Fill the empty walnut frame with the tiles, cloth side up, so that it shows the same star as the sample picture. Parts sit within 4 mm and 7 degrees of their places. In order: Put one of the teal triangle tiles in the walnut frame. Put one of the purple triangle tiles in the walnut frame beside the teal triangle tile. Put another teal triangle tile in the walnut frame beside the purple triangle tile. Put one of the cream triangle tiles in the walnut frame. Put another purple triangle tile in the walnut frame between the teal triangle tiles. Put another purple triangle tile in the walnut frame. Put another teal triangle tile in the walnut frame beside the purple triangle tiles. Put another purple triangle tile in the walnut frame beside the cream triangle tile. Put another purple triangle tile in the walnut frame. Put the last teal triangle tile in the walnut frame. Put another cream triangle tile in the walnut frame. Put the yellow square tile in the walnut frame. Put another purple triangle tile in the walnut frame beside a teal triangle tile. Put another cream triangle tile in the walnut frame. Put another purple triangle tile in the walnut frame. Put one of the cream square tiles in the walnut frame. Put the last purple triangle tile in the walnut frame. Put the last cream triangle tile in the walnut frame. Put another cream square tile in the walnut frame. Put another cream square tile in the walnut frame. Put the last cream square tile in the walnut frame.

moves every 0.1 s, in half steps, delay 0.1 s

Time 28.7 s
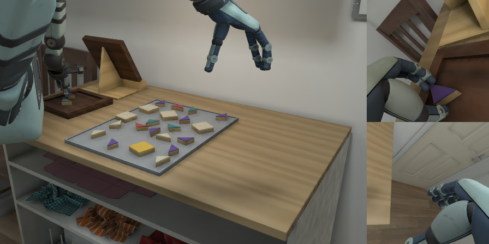C523 R522547414500600500596500529081t513490603i518589604m503590605r489590602e459503354 L385622605504599515526514404034t512484605i520437606m505438605r492466555e399512556

hold
L499492498
L499484498m500499500
L499474498
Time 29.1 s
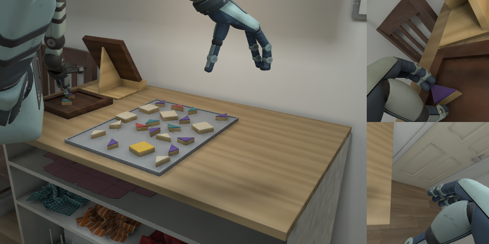C523 R522547414500600500596500529081t513490603i518589604m503590605r489590602e459503354 L385622605504599515526514404034t512484605i520437606m505438606r492466555e399511556

L501468498500504500500t500498500i500502500m500502500e514476481
L510470495498516499500t501495499i500503499m500503499r500500499e511478482
L526478491496530501500t500498500i500502500m500502500r500500501e516484486
L557482483495544503500r500500501e525488484
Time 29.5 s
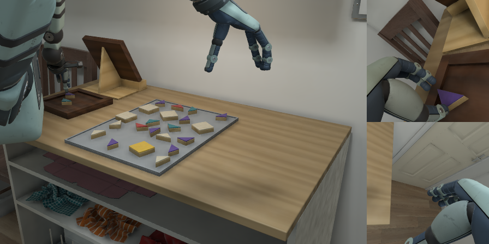C523 R522547414500600500596500529081t513490603i518589604m503590605r489590602e459502354 L386616605504599515521513403031t512482604i520439605m505439605r492466555e401507553

L586484475495552503500r500500501
L605488468495556503500t500501500
L614490466495556503500
L618494465495554503500
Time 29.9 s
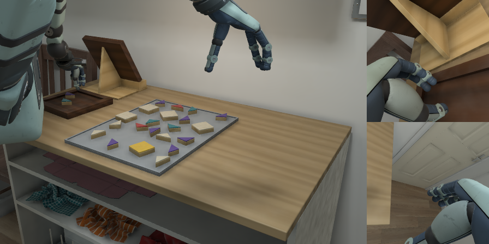C523 R522547414500600500596500529081t513490603i518589604m503590605r489590602e459502354 L403613600506599509485510402030t512482605i520439606m505439606r492466556e405504549

L616496465497552503500
L616498465498550501500
L618498465498550501500
L618498465497550503500
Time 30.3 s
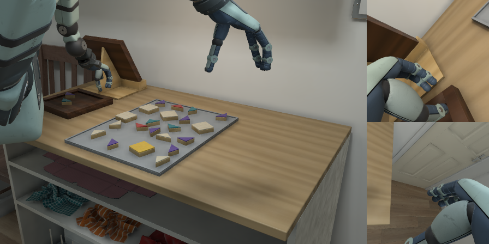C523 R522547414500600500596500529081t513490603i518589604m503590605r489590602e459502354 L425612593506600505453507412030t512482604i520439606m505439606r492466556e412502545

L616500465499550504500
L619502463499550502500e533512495
L616502465499548502500e532516497
L616502466499550502500
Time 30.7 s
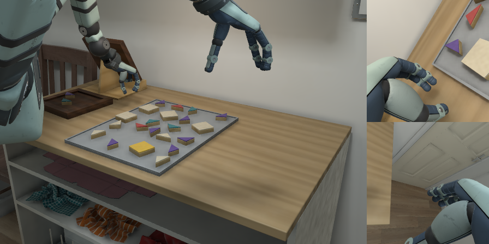C523 R522547414500600500596500529081t513490603i518589604m503590605r489590602e459502354 L453613584504600501421504439030t512482604i520439606m505439606r492466556e420504543

L616502465499550502500
L616504465499550502500
L616506465501552502500
L614508466501554502500
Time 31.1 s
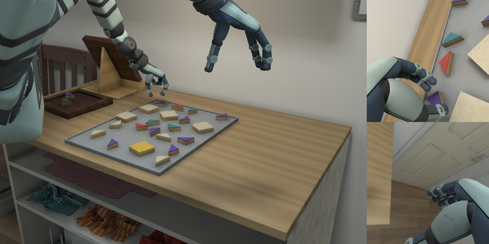C523 R522547414500600500596500529081t513490603i518589604m503590605r489590602e459502354 L478614577502600499404502471030t512482604i520439606m505439606r492466556e429510541

L609510467500554500500
L594512471500552500500
L571512477500546500500
L546510486501536498500
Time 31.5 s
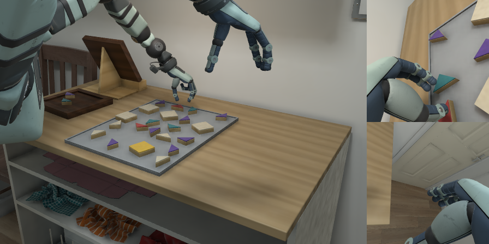C523 R522547414500600500596500529081t513490603i518589604m503590605r489590602e459502354 L501616570500600499401500511030t512482604i520439606m505439606r492466556e438522542

L523508494501526498500
L507504498501514498500
hold
hold
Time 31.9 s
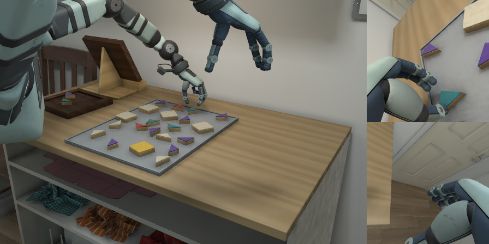C523 R522547414500600500596500529081t513490603i518589604m503590605r489590602e459502354 L508618568500600500405500531030t512482604i520439606m505439606r492466556e441531544

hold
L499508498
L499520498500500500500
L497524497
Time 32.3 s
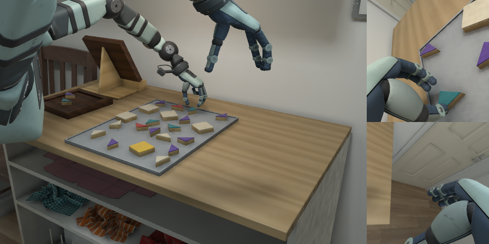C523 R522547414500600500596500529081t513490603i518589604m503590605r489590602e459502354 L508620568501600500405501531030t512482604i520439606m505439606r492466556e441532544

L498520499t500498500i500502500m500502500
L498514499t500496499i500503499m500503499r500500499
L496508499t500499500i500502500m500502500
L496504499t500496500i500504500m500504500
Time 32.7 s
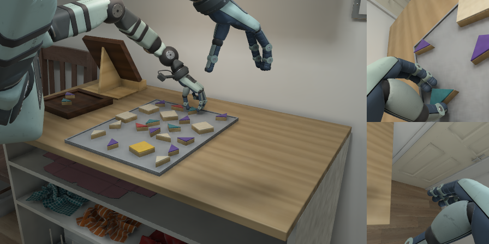C523 R522547414500600500596500529081t513490603i518589604m503590605r489590602e459502354 L508624568501600500405501531027t512481604i520441605m505441605r492466556e442535545

Lt500494500i500507500m500505500
Lt500491500i500505500m500505500
Lt500496500i500505500m500505500
Lt500499499i500501499m500502499
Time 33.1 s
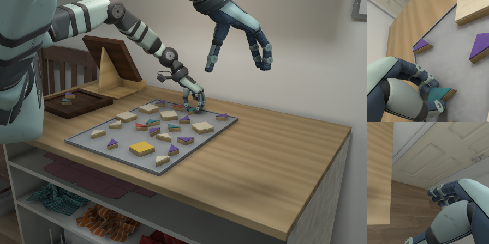C523 R522547414500600500596500529081t513490603i518589604m503590605r489590602e459502354 L508624568501600500405501531018t512477605i520446606m505445606r492466555e442536545

L499496498t501496498i499503498m500503498r500500498
L499490498t501495498i499502499m500502498
L499482498t501493499i499503500m500503500r500500497
L498472499m500503500
